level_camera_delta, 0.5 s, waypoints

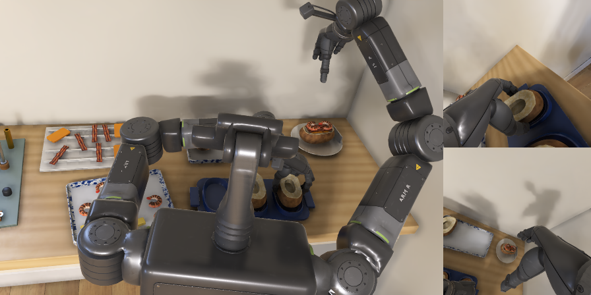R 309 506 972, 0 100 0, 5 0 100, 96, tips 15 -12 123, 21 106 124, 4 106 125, -13 107 122, -28 104 102. L 283 826 849, 1 100 0, -99 1 -10, 62, tips 15 -7 125, 24 -83 125, 6 -84 126, -10 -42 56, -22 -42 51. Base. Camera 1732, 7 63 77, 99 -11 0

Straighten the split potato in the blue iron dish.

R500500500500500500500 L499503501500502500487t500499500r500500500l501500500 B500500500
